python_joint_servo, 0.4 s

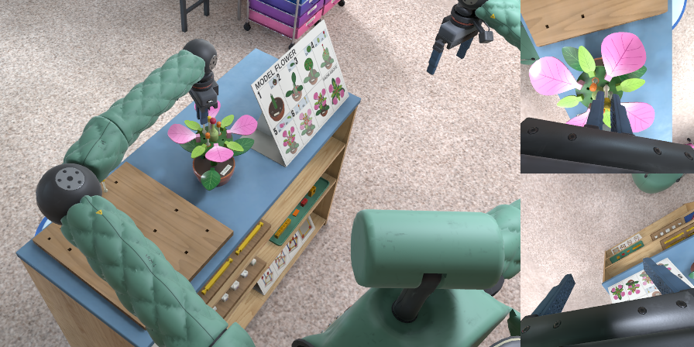R joints 38 102 -12 112 -70 110 -160, 493 -651 429, 0 0 -100, 0 100 0, 110. L joints 104 15 -99 82 104 -86 -33, 834 -103 245, 0 0 -100, 99 -16 0, 11. Torso joints 616. Camera -77 450 1293, 48 -42 -77, -60 -80 5
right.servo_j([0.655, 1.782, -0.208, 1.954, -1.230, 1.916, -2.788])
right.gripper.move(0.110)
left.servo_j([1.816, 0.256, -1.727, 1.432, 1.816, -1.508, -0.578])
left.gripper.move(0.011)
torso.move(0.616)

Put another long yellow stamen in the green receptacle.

right.servo_j([0.654, 1.782, -0.207, 1.954, -1.230, 1.916, -2.788])
left.servo_j([1.813, 0.257, -1.728, 1.432, 1.813, -1.505, -0.578])
left.gripper.move(0.000)
